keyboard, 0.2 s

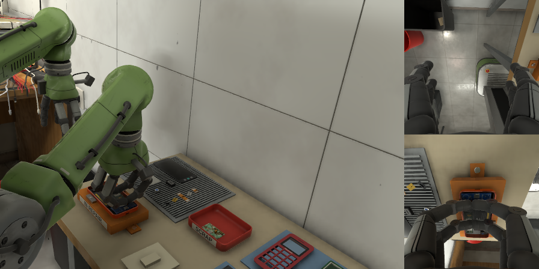R -126 429 611, -6 99 14, -74 5 -67, 0, tips 18 -6 131, 18 7 131, -18 5 130, -18 -5 129. L -322 379 818, 0 100 0, 68 0 -73, 126, tips 18 74 147, 18 -74 147, -18 -74 147, -18 74 147. Base. Camera 1205, 4 40 92, 99 -10 0

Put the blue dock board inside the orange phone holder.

R> f4
